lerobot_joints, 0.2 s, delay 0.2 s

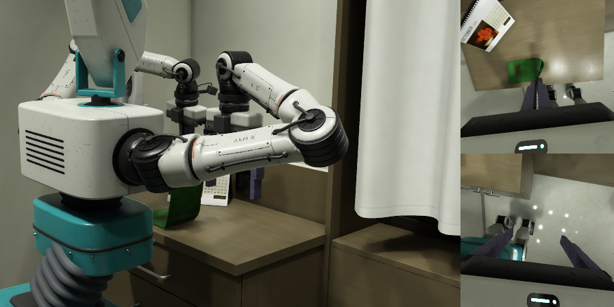R joints 118 65 -74 136 -50 108 -100, 244 -238 1086, 0 0 -100, 0 -100 0, 128. L joints 133 30 -118 103 -63 83 63, 445 157 1054, 11 12 -99, 1 -99 -12, 5. Torso joints 341. Camera -615 -1120 1405, 68 71 -20, 72 -69 2
{"right_j1.pos": 118.4, "right_j2.pos": 64.8, "right_j3.pos": -74.3, "right_j4.pos": 136.4, "right_j5.pos": -50.1, "right_j6.pos": 107.6, "right_j7.pos": -100.1, "right_grip.pos": 100, "left_j1.pos": 133.4, "left_j2.pos": 29.6, "left_j3.pos": -117.7, "left_j4.pos": 103.3, "left_j5.pos": -63.4, "left_j6.pos": 83.2, "left_j7.pos": 62.6, "left_grip.pos": 4, "t1.pos": 340.9}

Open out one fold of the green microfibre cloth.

{"right_j1.pos": 118.4, "right_j2.pos": 64.9, "right_j3.pos": -74.3, "right_j4.pos": 136.3, "right_j5.pos": -50.1, "right_j6.pos": 107.6, "right_j7.pos": -100.3, "right_grip.pos": 100, "left_j1.pos": 122.4, "left_j2.pos": 18.5, "left_j3.pos": -117.2, "left_j4.pos": 98.4, "left_j5.pos": -64.3, "left_j6.pos": 73.7, "left_j7.pos": 69.1, "left_grip.pos": 4, "t1.pos": 341.0}
